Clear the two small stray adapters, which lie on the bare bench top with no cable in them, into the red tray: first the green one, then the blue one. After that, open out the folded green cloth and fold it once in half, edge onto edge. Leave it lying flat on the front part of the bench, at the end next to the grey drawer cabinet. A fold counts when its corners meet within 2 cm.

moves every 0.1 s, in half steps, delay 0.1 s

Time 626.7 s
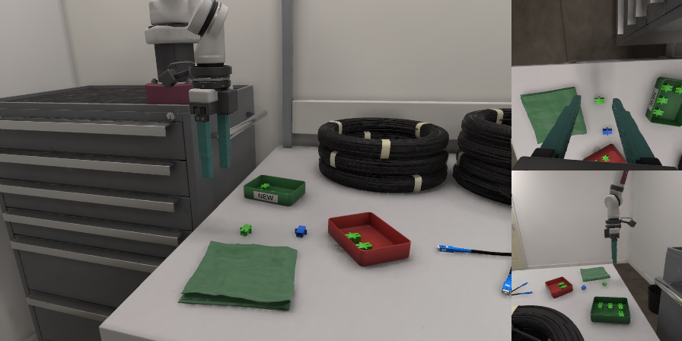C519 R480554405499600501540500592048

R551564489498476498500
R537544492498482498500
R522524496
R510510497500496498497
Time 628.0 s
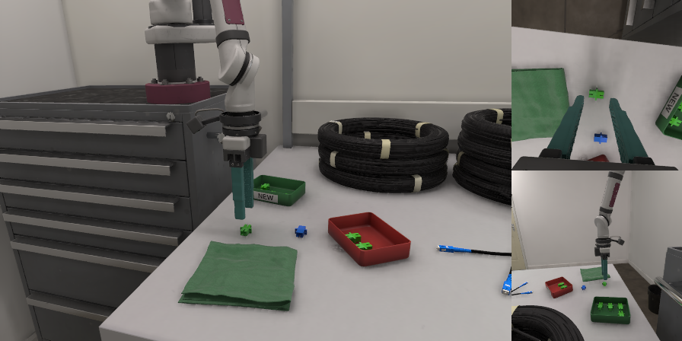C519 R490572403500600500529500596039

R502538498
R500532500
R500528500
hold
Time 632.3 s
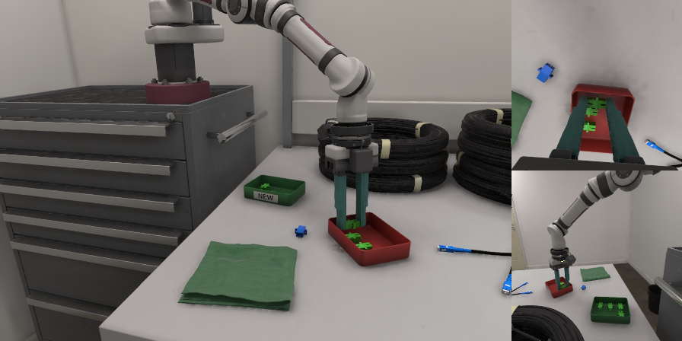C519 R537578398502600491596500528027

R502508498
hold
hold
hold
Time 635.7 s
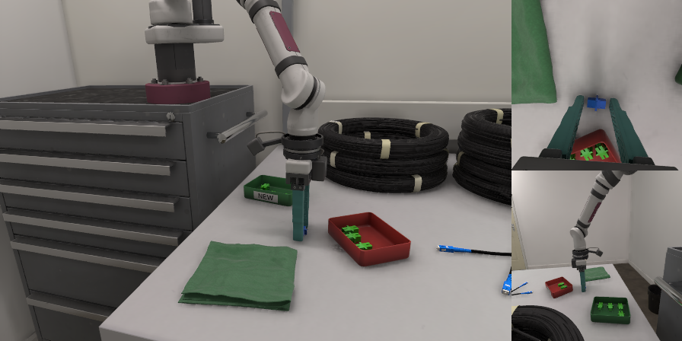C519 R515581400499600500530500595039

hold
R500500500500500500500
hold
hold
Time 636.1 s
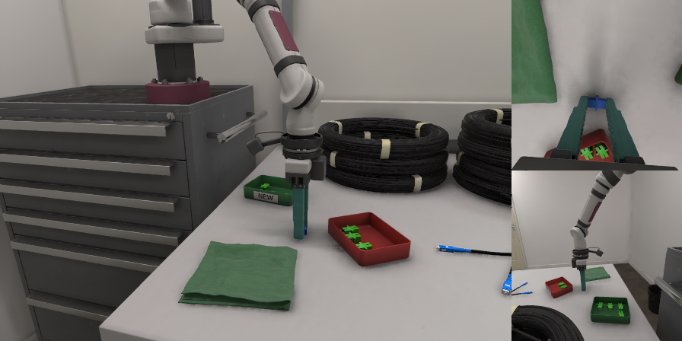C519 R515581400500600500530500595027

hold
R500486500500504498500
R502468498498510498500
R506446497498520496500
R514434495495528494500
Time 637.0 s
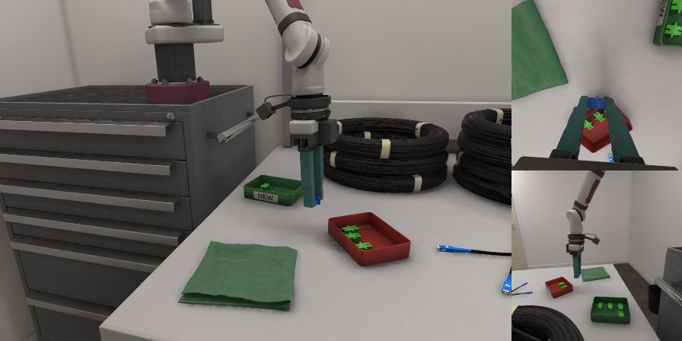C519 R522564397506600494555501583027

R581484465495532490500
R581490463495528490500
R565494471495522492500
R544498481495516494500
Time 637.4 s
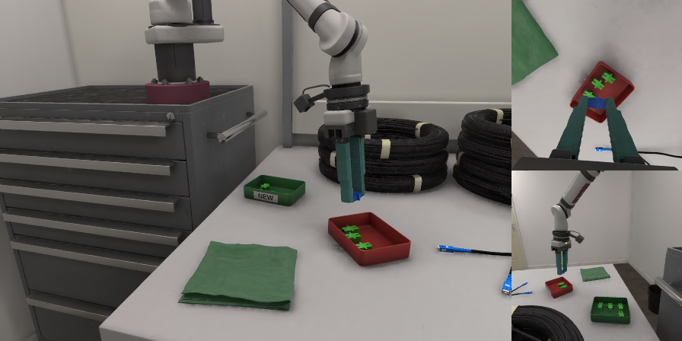C519 R538560390509599490572500570027

R523500490
hold
hold
hold
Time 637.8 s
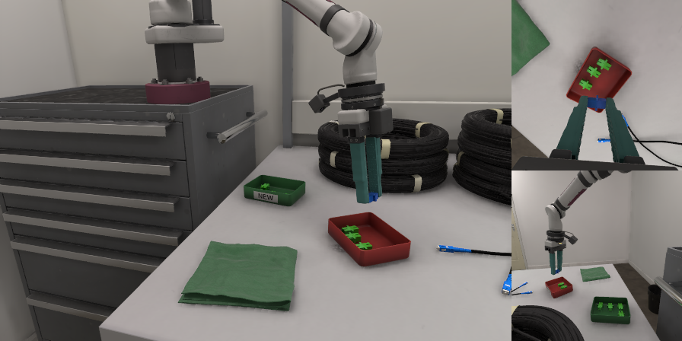C519 R542560389511599488575500566027

R502506502500488498500
R505512506498476496500
R505518508498468496500
R507518507498466496500
R507518507497464494500
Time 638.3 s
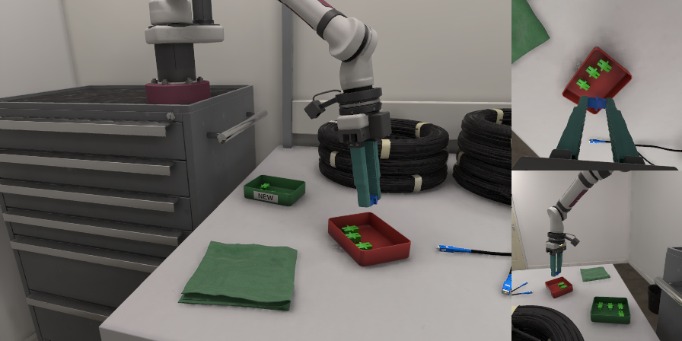C519 R543562389514598488565500576027

R507520509497464494500
R507520509497464494500
R507520507498464496500
R507520505496464496500
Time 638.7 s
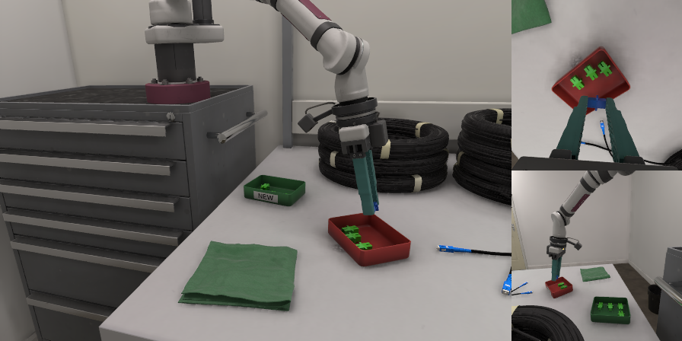C519 R544566391520598491544499590027

R505524506497468494500
R504532504497482492500
R502544502497494492500
R502544502497500492500
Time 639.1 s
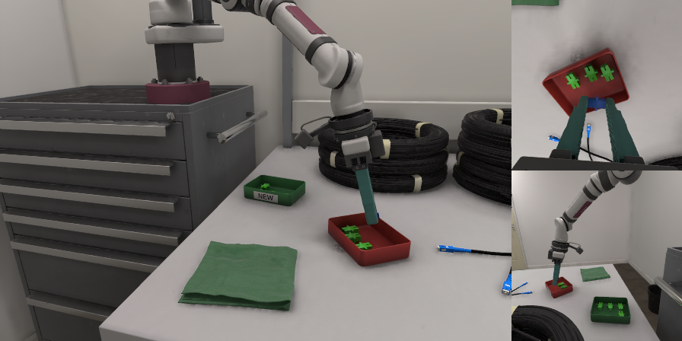C519 R545571392525597494524500597027

R500538500497500492510
R500522500499500494507
R502508498500500498500
hold
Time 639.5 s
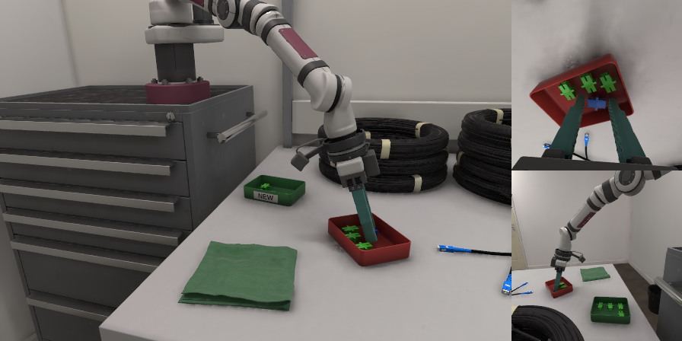C519 R545578393530595493524500597037

R500500500
hold
hold
hold
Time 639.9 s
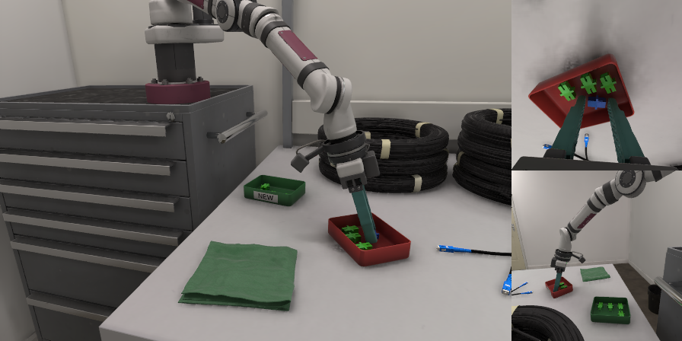C519 R545579393530595493524500597034

R500482500500500504500
R500462500501498508500
R498436498499486514500
R488424497500474518503
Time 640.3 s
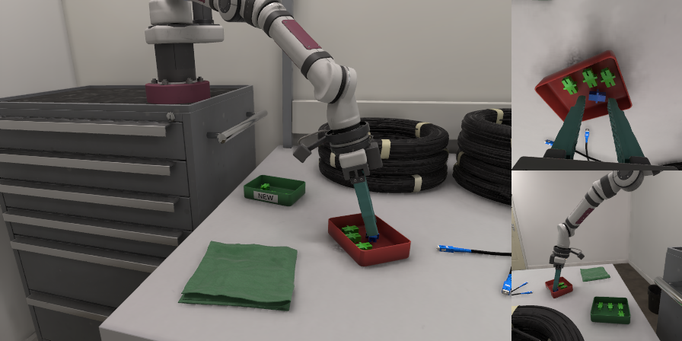C519 R545574393527596493523501597034

R459444490499460524500
R430478481497450526511
R413510477495446529500
R415530477495450527500
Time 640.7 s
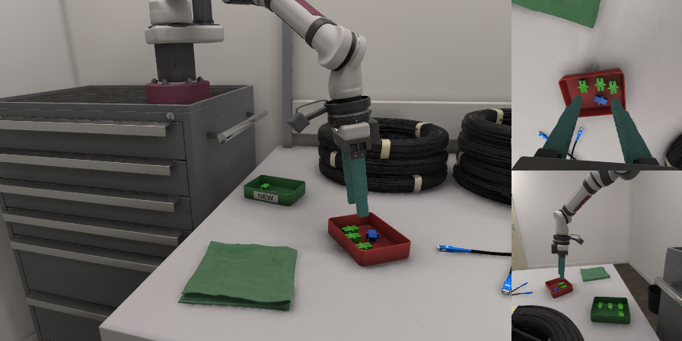C519 R536565390512599497493504600045

R440550484492468515500
R471562493490486501500
R498556500489498495500
R512542503491502495500
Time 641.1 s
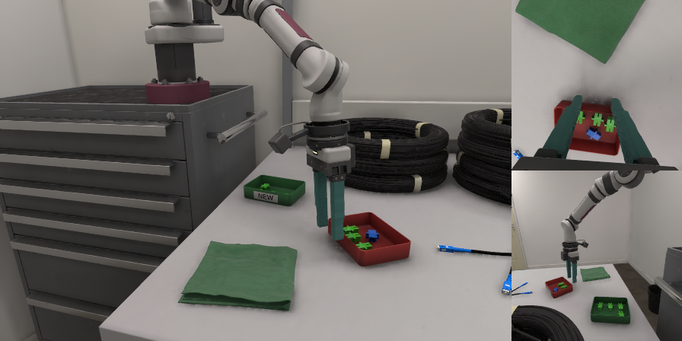C519 R526575387506600493474508596045

R521522506493508495500
R525506507497516492500
R527500509499526492500
R527500511501534492500
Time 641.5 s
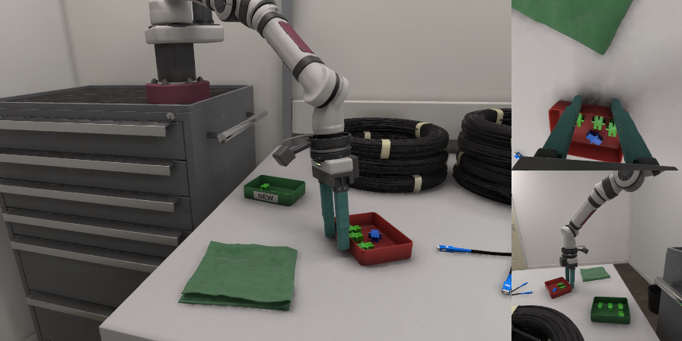C519 R529579388509599489480513597045

R527500511501538492500
R527500509501536492500
R529498505499524492500
R526496499497512494500
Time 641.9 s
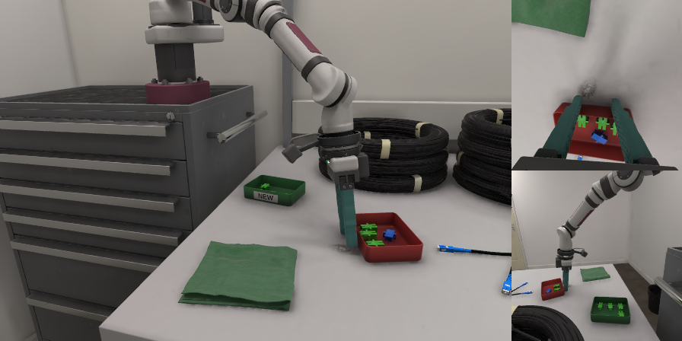C519 R536579390511598487507513599045

R510486499500504498500
R490474499505500506500
R462462498511500511500
R439458492515504512500
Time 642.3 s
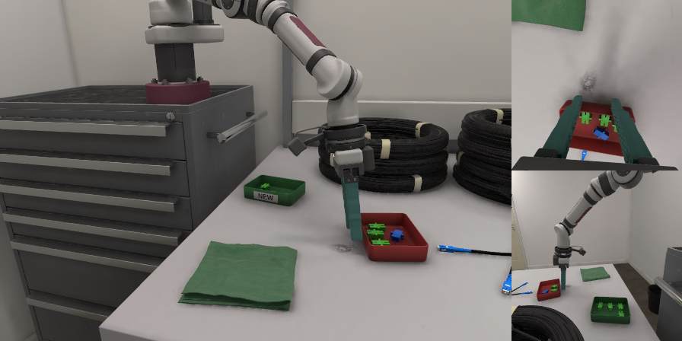C519 R536575390510599487510512599045

R418470483513506509500
R403486476509508507503
R397496473505510506500
R397498473505512506503
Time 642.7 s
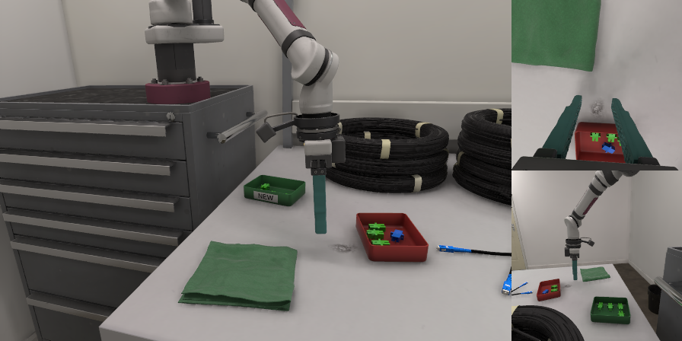C519 R519570387505600495515505599048

R397500473504512504500
R397500473504510504500
R401500472505510506500
R409498475505508506500
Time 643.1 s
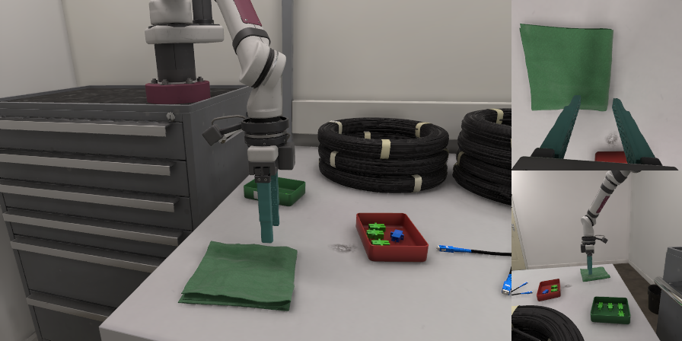C519 R499570381503600498522502598048

R432500481504506504500
R452500487502504504500
R475500493
R492500497500502502500
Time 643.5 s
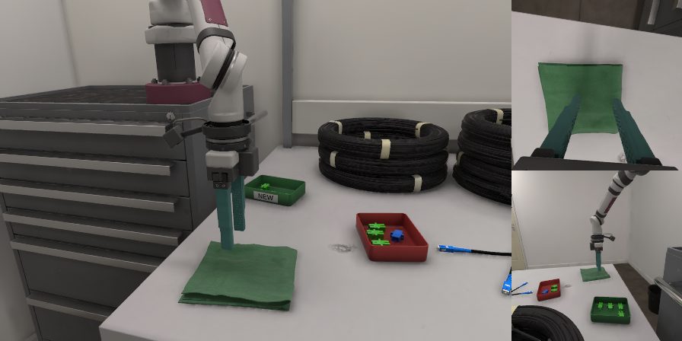C519 R486570377500600500526500597048

hold
hold
R500512500
R500526500
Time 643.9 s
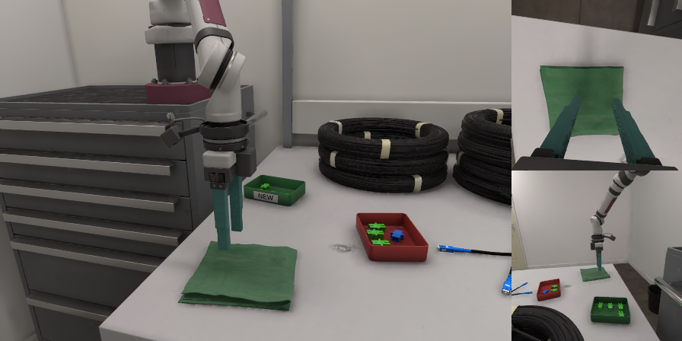C519 R486570377500600500527500596048

R500536500
R500540502
R500538500
R498530500498502500500
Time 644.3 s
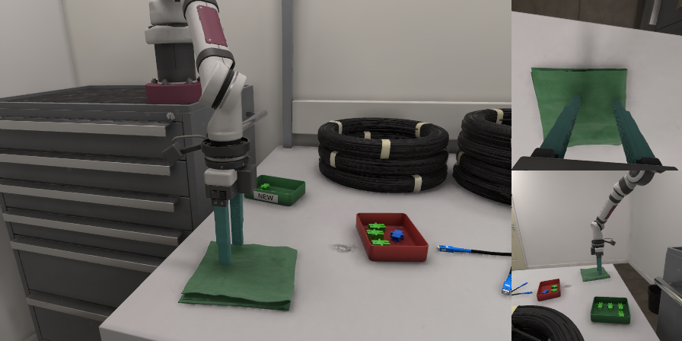C519 R485577377500600501527500596048

R489518507498512500500
R478506518500524500500
R469502527500532500500
R465504530500536500500
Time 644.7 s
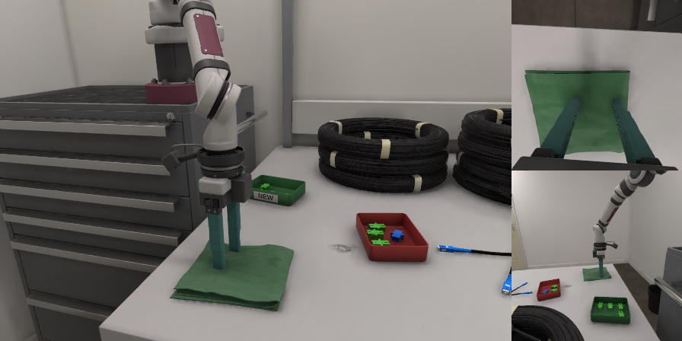C519 R483580379500600500534500594048

R467502528500536500500
R470500525502532500500
R480490516500520498500
R491476507498506498500
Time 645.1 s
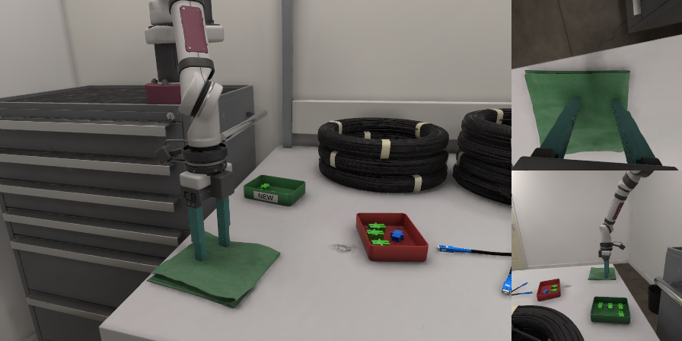C519 R477580384501600500557500582048

R495452494495496494500
R490440481495492490487
R477454454495490486500
R466480429493490487477
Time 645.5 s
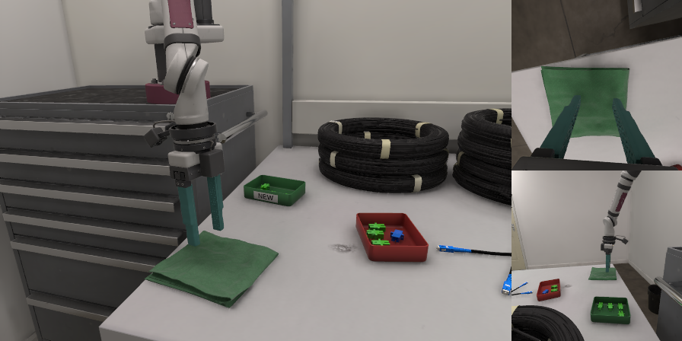C519 R475572383505600497556500583048

R461496420493492489500
R464502425493492491492
R474504442493494493500
R482504462495496494500
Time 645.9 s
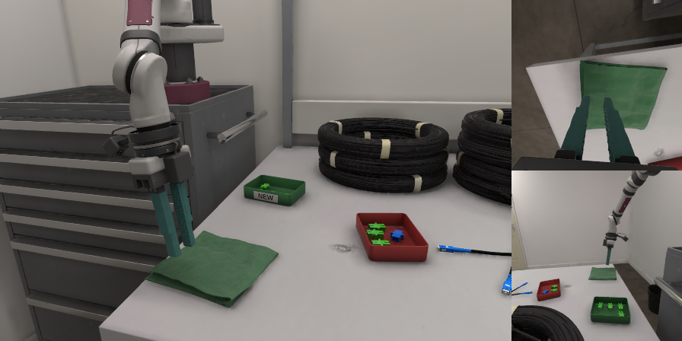C519 R467569367514599493550499587021

R490502481
hold
hold
R502500498
hold
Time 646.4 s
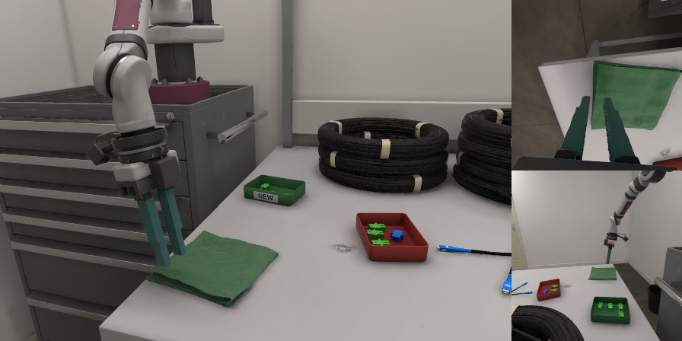C519 R466570364516598492549499587021

hold
R504514500498496498500
R506526499496494496503
R508536499497494494500
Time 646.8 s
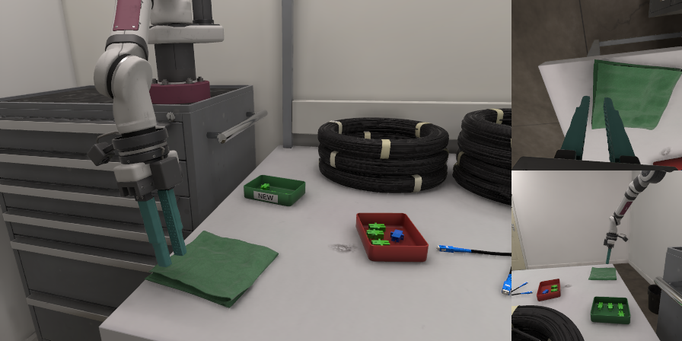C519 R466570363516598491548500588021

R508536497497494494500
R506534497
R502528498498498498476
R500518500
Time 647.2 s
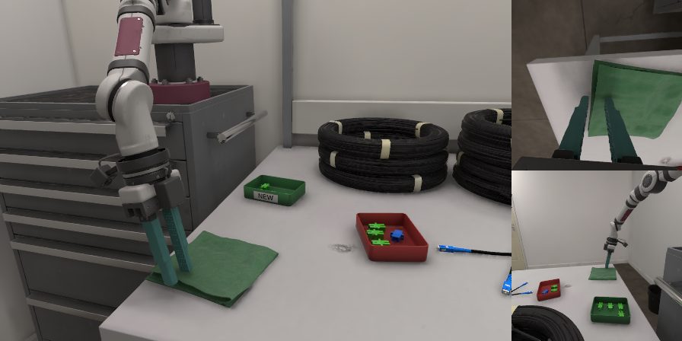C519 R467578363520598490545500589024

hold
hold
hold
hold
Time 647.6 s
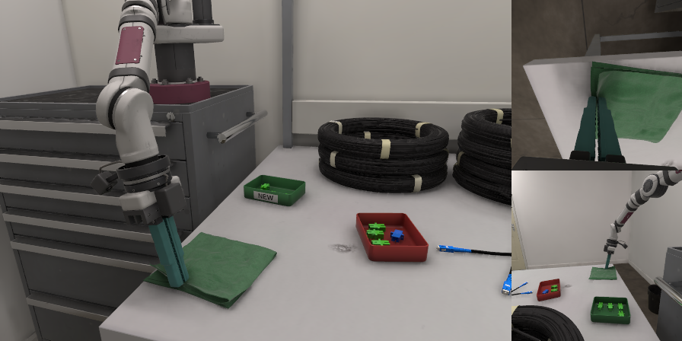C519 R468579363520597490545500590003

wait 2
R500504502
R502496504
R503486506
R503478508
R503474508
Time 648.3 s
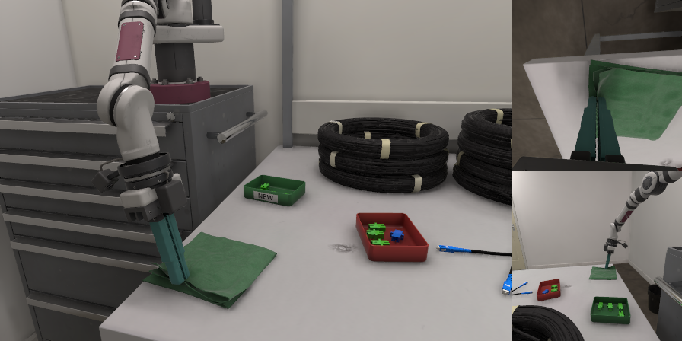C519 R468578363520597490545500590002

R503482506
hold
hold
hold
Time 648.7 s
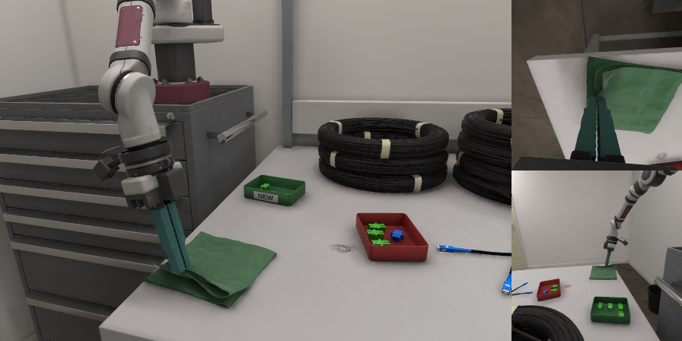C519 R468574364520597490545500590002

R505490510500500502500
R510478521500500504500
R518460536499500508500
R525450550499500510500
R530442559499500510500
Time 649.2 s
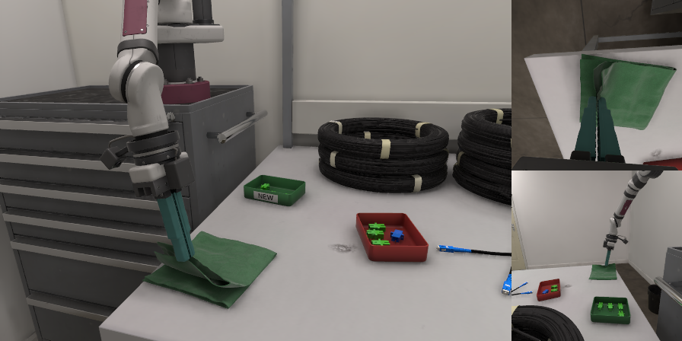C519 R470570368518598489545502589002

R531442561501500510500
R531442563501500510500
R533444565501500512500
R535450567499500512500
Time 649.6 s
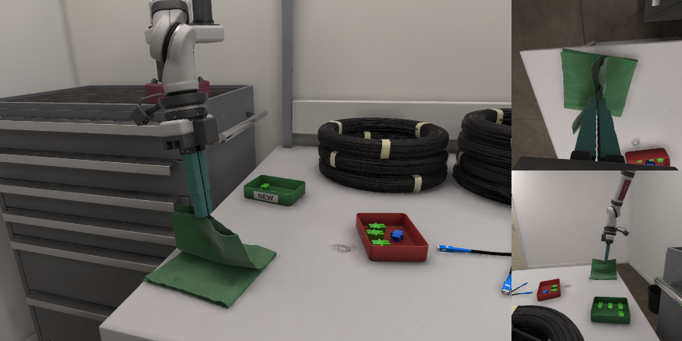C519 R476558380510599487545507589002

R535460569499500512500
R538484572499500510500
R538508574501500510500
R538532572499502510500
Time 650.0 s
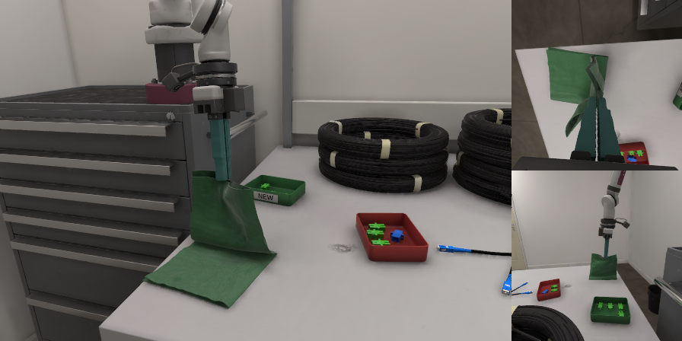C519 R484551394502599485544512589002

R535548567499502512500
R533558563499500512500
R528560557499500510500
R526558552499502508500
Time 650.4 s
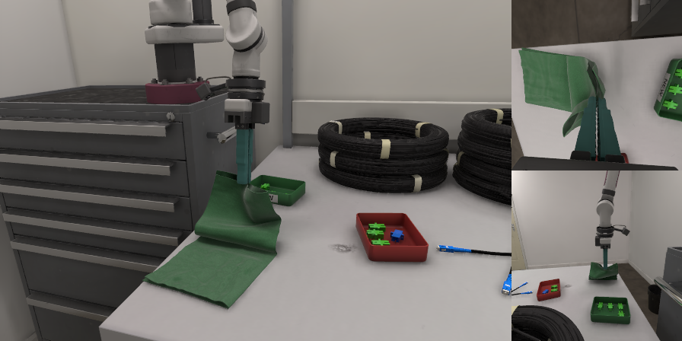C519 R491559408493599485543517589002

R523556546499502508500
R520554540499500508500
R518552536497500506500
R515544529498500504500
